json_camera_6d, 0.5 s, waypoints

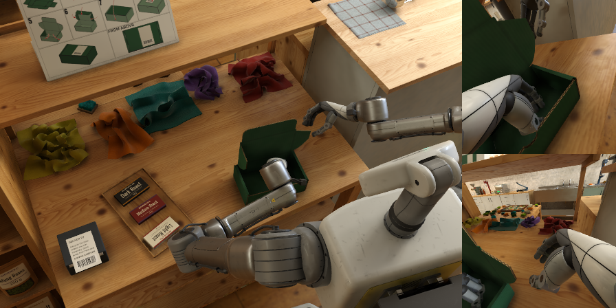R 279 -92 1706, -61 66 44, -43 -74 51, 35, tips 14 25 134, 25 76 136, 7 76 135, -12 77 131. L 166 101 1688, 5 62 79, -9 79 -61, 19, tips 16 -33 134, 25 -69 136, 6 -67 134, -11 -69 131. Base. Camera 1433, 5 -59 -81
{"right": {"position": [0.279, -0.092, 1.706], "rotation": [-0.662, -0.122, -0.740, -0.433, -0.744, 0.510], "gripper": 0.035, "thumb": [0.014, 0.025, 0.134], "index": [0.025, 0.076, 0.136], "middle": [0.007, 0.076, 0.135], "ring": [-0.012, 0.077, 0.131]}, "left": {"position": [0.166, 0.101, 1.688], "rotation": [0.995, 0.042, -0.090, -0.088, 0.787, -0.611], "gripper": 0.019, "thumb": [0.016, -0.033, 0.134], "index": [0.025, -0.069, 0.136], "middle": [0.006, -0.067, 0.134], "ring": [-0.011, -0.069, 0.131]}, "base": [0.000, 0.000, 0.000]}

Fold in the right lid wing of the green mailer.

{"right": {"position": [0.241, -0.085, 1.702], "rotation": [-0.584, -0.221, -0.781, -0.417, -0.744, 0.523], "gripper": 0.035, "thumb": [0.015, 0.026, 0.134], "index": [0.025, 0.076, 0.136], "middle": [0.007, 0.076, 0.135], "ring": [-0.012, 0.077, 0.131]}, "left": {"position": [0.165, 0.107, 1.694], "rotation": [0.995, 0.037, -0.093, -0.087, 0.778, -0.622], "gripper": 0.029, "thumb": [0.015, -0.032, 0.134], "index": [0.025, -0.069, 0.136], "middle": [0.007, -0.087, 0.141], "ring": [-0.011, -0.069, 0.131]}, "base": [0.001, 0.000, 0.000]}
